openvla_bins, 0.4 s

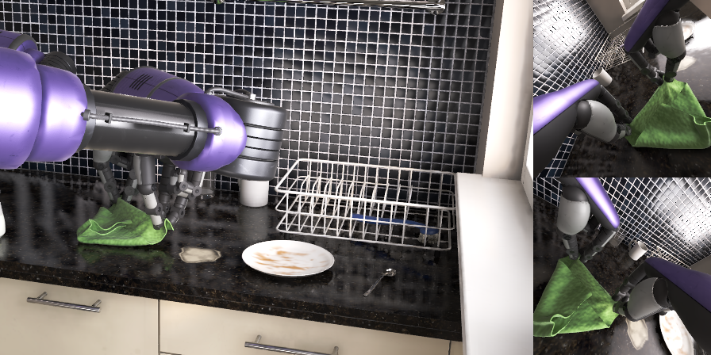R -238 90 1680, -4 96 28, 55 -21 81, 0, tips 27 67 218, 43 90 220, 11 92 219, -18 75 98, -39 73 89. L -362 41 1830, -3 96 27, -95 6 -31, 0, tips 26 -66 219, 42 -90 220, 10 -90 220, -18 -75 98, -39 -73 89. Camera 614, 4 -96 -27

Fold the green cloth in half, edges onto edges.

143 77 124 128 128 128 0 128 128 128 128 128 128 128 128 128 128 128 128 128 128 128 144 78 124 128 128 128 1 128 128 128 128 128 128 128 128 128 128 128 128 128 128 128
